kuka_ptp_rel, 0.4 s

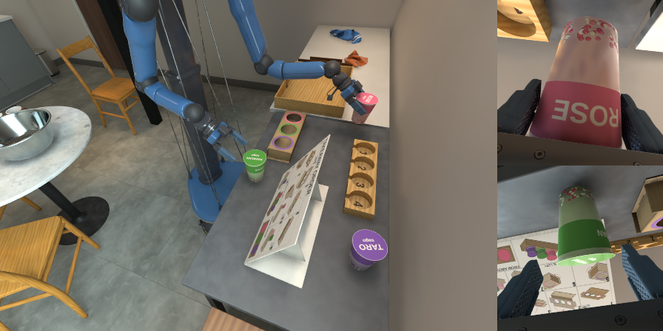R joints 1 -34 125 20 -42 -26, 395 -170 138, 76 21 -61, -27 96 0, 94. L joints 16 14 86 5 -48 -7, 678 372 164, 77 15 -62, -19 98 1, 88. Torso joints 764. Base. Camera 925 -658 792, -49 50 -72, 76 65 -6

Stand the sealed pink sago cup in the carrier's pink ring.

R: PTP_REL {A1 -0.07, A2 0.07, A3 -0.05, A4 -0.10, A5 -0.01, A6 0.12}
R: GRIP(94.0)
L: PTP_REL {A1 -3.62, A2 -15.04, A3 17.81, A4 -6.50, A5 -2.56, A6 8.31}
L: GRIP(85.5)
